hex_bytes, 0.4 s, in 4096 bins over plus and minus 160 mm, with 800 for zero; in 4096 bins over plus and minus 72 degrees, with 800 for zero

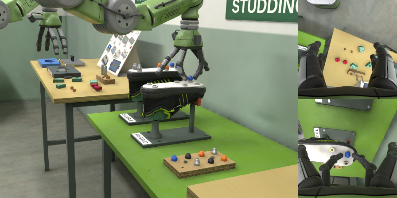R 131 199 1129, 0 100 0, 86 0 52, 126, tips 18 -102 129, 18 100 131, -18 20 146, -18 -20 147. L -392 153 1401, 0 100 0, -69 0 72, 126, tips 18 74 147, 18 -74 147, -18 -74 147, -18 74 147. Base. Camera 1159, 0 24 97, 100 -2 0

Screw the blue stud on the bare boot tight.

7BD7547FF7FC8052A100080082180E8008117F6800800800800800800800800800800800800000800800800800800800800800800800800800800800800
